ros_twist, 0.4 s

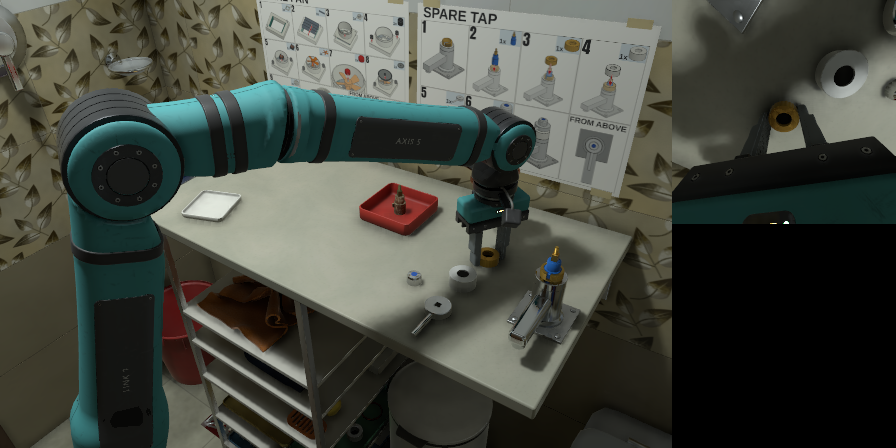R 546 -470 14, 0 0 -100, -60 80 0, 38. Camera -261 -525 629, 76 32 -56, 34 -94 -7

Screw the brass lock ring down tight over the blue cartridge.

twist: {linear: {x: 0.002, y: 0.000, z: 0.020}, angular: {x: 0.00, y: -0.02, z: 0.13}}
gripper: {position: 0.000}
